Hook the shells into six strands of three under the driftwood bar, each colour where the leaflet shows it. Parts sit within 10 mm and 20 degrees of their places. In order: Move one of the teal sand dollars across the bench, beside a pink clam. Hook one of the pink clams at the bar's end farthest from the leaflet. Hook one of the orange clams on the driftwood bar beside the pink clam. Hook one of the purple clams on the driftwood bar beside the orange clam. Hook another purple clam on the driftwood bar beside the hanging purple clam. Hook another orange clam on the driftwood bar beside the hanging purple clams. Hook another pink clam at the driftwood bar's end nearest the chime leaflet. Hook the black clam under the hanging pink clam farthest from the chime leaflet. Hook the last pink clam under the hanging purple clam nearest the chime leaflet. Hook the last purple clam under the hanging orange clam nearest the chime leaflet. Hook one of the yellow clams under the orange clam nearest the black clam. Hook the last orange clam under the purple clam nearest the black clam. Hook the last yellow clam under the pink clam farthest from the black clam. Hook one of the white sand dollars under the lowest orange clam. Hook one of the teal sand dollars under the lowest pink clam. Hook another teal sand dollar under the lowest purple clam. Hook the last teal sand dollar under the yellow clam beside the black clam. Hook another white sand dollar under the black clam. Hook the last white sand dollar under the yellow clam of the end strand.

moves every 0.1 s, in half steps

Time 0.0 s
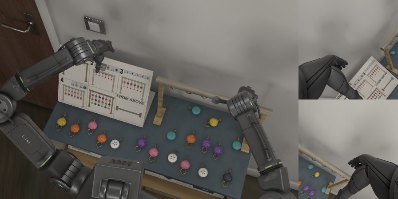C564 R576804397500600500547500588081t513490603i518589604m503590605r489590602l476588586e585769303 L460805440499600500454500411081t513510603i518411604m503410605r489410602l476412586e387774379

R499498497 L499498497
hold
Ri501500500r500491501l500498501
Rm501500500r500464495l502480506
Ri502500500m502500500r502446473l505455497
Rr502456456l506448473
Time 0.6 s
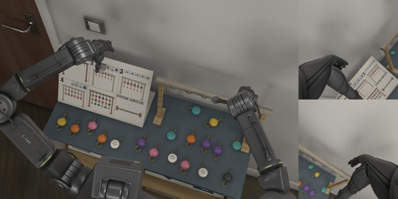C564 R575804397500600500547500588081t513490603i519589604m504590605r489554596l478566591e585769303 L460805440499600500454500411081t513510603i518411604m503410605r489410602l476412586e387774379

Rl503467461
Rl502489470
Rl500500486
Rr500501496l501500495
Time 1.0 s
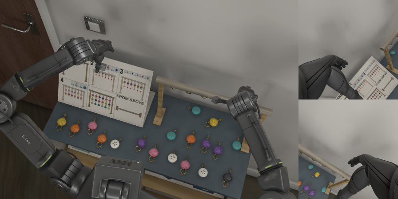C564 R575804397500600500547500588081t513489603i520589604m505590605r491533559l482532553e585769303 L460804440499600500454500411081t513510603i518411604m503410605r489410602l476412586e387774379

Rl500501497 B499503505
Rr500501497l500500499 B497512518
Rl500500499 B494523535
R487496501 B491532550
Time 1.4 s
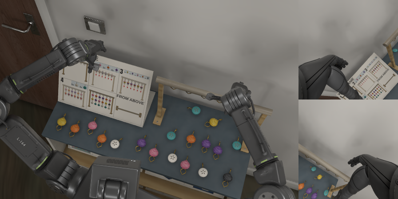C564 R567805403499600500542500591081t513489603i520589604m505590605r491534556l482532550e580769310 L449804440499600500459499409081t513510603i518411604m503410605r489410602l476412586e377774375

B489538561
B488540565
B488539563
B490535556
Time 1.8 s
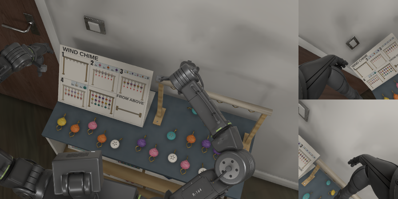C564 R525804422500600500524500597081t513489603i520589604m505590605r491534556l482532550e558769333 L402805436500600500477500403081t513510603i518411604m503410605r489410602l476412586e347774358

B492528544
B495518528
B498507511
L512498499
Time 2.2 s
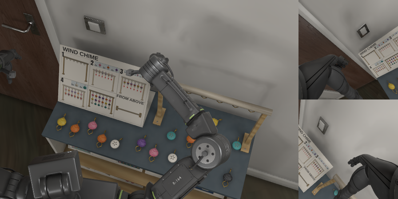C564 R504804427500600500515500599081t513489603i520589604m505590605r491534556l482532550e546769342 L381805430500600500486500401081t513510603i518411604m503410605r489410602l476412586e334774348

hold
hold
hold
hold
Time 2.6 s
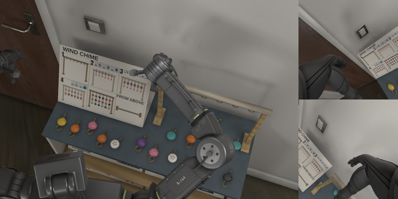C564 R507804427500600500515500599081t513489603i520589604m505590605r491534556l482532550e546769342 L383805430499600500485500401081t513510603i518411604m503410605r489410602l476412586e334774348

hold
hold
hold
hold
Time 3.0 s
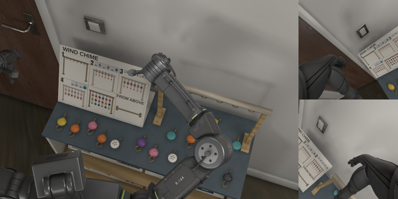C564 R506804427500600500515500599081t513489603i520589604m505590605r491534556l482532550e546769342 L383805430500600500485500401081t513510603i518411604m503410605r489410602l476412586e334774348

hold
hold
R501506487501494498500t500503501i500494501m500497500
R506520476501488494500t500509501i500488501m500491500
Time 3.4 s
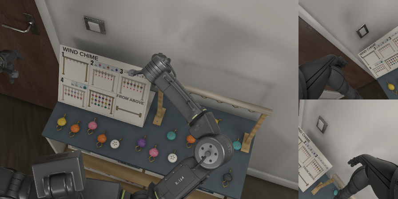C564 R506805427500600500514500599081t513490603i520587605m505589605r491534556l482532550e547769342 L383805430500600500485500401081t513510603i518411604m503410605r489410602l476412586e334774348

R512546464501482492500t500512501i500486501m500488500
R516574454500478489500t500512500i500488500m500488500
R521602452500474489500t500511500i500490500m500488500
R525620454501474487500t500506500i500496500m500489500e559570480
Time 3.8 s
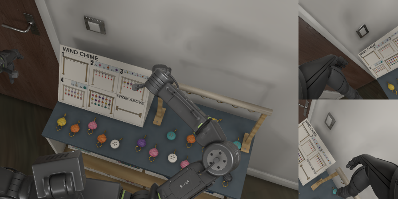C564 R509815421506600501503499600056t513504604i520571606m505574605r491534556l482532550e553775338 L383805430500600500485500401081t513510603i518411604m503410605r489410602l476412586e334774348

R527630459501474487500t500507500i500496500m500495500e561586485
R529634465501474487500t500502500i500499500m500500499e556592487
R532636472500474489500t500512499i500494499m500496499r500500499e550590485
R534636478500474489500t500501500i500499500m500498500r501500500e542592488
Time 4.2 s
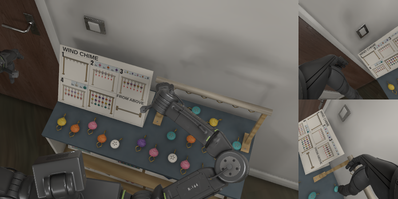C564 R514837416513599503488498599045t513511604i520567605m505569605r491534555l482532550e563789335 L383805430500600500485500401081t513510603i518411604m503410605r489410602l476412586e334774348

R537636486501474487500t500509499i500495500m500495500r500500499e535586489
R540636494501474487500t500497500i500502500m500500501r500500501e527584492
R543636501501474487500e519574495
R545636507503474488500e513572499
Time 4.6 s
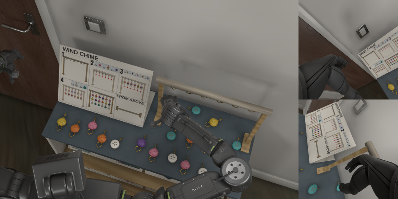C564 R520860415519598506473499596040t513514604i520566605m505566605r492534556l482532550e568803334 L383805430500600500485500401081t513510603i518411604m503410605r489410602l476412586e334774348

R548634515502476490500m500501500e508566506
R550632520502480490500
R552628530
R556624538
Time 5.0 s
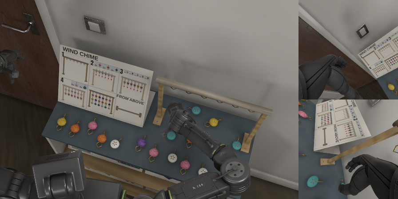C564 R529882419523597509462500592043t513512604i520567605m505567605r492534556l482532550e569813336 L383805430500600500485500401081t513510603i518411604m503410605r489410602l476412586e334774348

R558620547e485552544 Le501500503
R564616554
R567608562
R570600570
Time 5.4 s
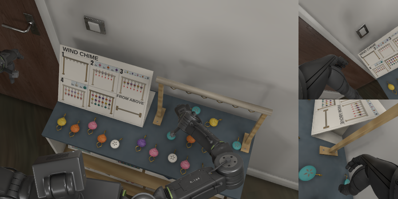C564 R539902427524597509461501592043t513512604i520567605m505567605r492534556l482532550e566820344 L383805430500600500485500401081t513510603i518411604m503410605r489410602l476412586e334774349

R573584578502500501500e454540574
R572564580503500499500e451544572
R551536562e462536551
R530514537
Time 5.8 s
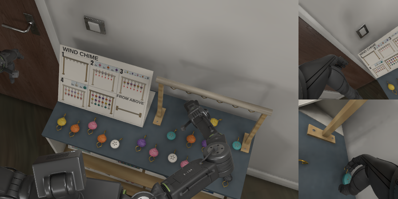C564 R549914439523597509460501592043t513512604i520567605m505567605r492534556l482532550e559827355 L383805431500600500485500401081t513510603i518411604m503410605r489410602l476412586e333774348

hold
hold
hold
hold
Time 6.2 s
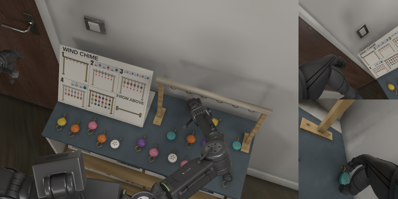C564 R551915441524597510460500592043t513512604i520567605m505567605r492534556l482532550e558828356 L383804430500600500485500401081t513510603i518411604m503410605r489410602l476412586e334774348

R507500510t500496500i500503500m500503500
R513506519502500501500e489530510
R516518522m500503500
R516530518
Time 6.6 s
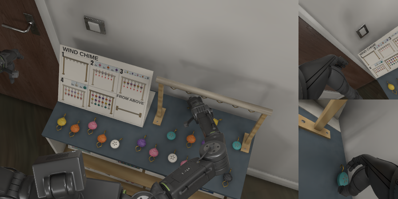C564 R553916444523597510460500592049t513508604i520570605m505570605r492534556l482532550e556831357 L383805430500600500485500401081t513510603i518411604m503410605r489410602l476412586e334774348

R511526509
hold
R502506501
R501500498
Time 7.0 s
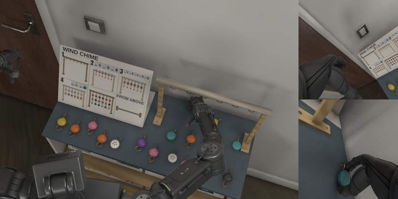C564 R554919445523597510460500592050t513508604i520570605m505571605r492534556l482532550e554836358 L383805430500600500485500401081t513510603i518411604m503410605r489410602l476412586e334774348

hold
hold
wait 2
R498496495
hold
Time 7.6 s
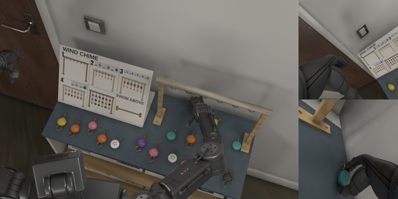C564 R554919445523597511460500592050t513508604i520570605m505571605r492534556l482532550e554836358 L383805430500600500485500401081t513510603i518411604m503410605r489410602l476412586e334774348

hold
hold
hold
R499506497t500507500i500494500m500494500
R501512498t500512500i500488500m500489500
